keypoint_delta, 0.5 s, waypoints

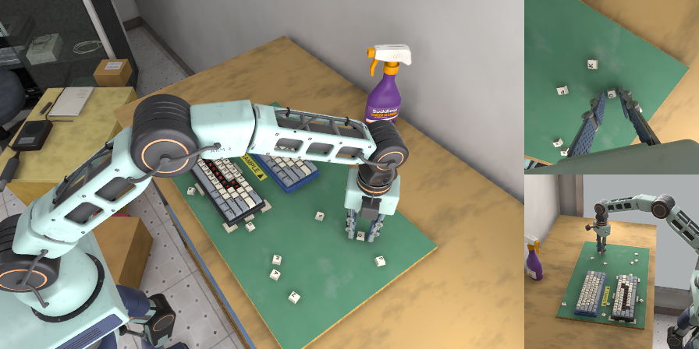R 165 746 432, 0 100 1, 97 0 -25, 30. Base. Camera 1754, -6 77 63, 100 8 0

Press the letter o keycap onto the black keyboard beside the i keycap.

R499498500518501496484501505 B500500500
